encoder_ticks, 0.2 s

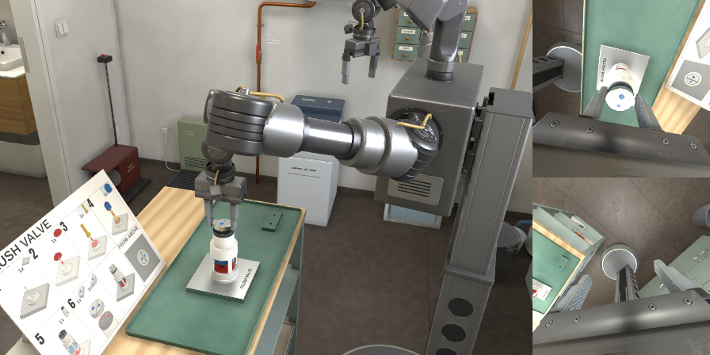R joints 157 50 -113 141 -77 49 -154, 314 -310 382, 0 0 -100, -48 -88 0, 110. L joints 119 50 -122 120 -72 11 76, 450 350 183, 0 0 -100, 99 15 0, 48. Torso joints 790. Camera -42 1214 838, 35 -81 -47, -91 -41 2
3829,2616,759,3651,1173,2601,299,110,3403,2613,655,3417,1224,2176,2909,48,790

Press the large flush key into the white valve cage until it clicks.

3829,2616,759,3651,1173,2601,300,110,3399,2611,655,3413,1226,2173,2907,39,790
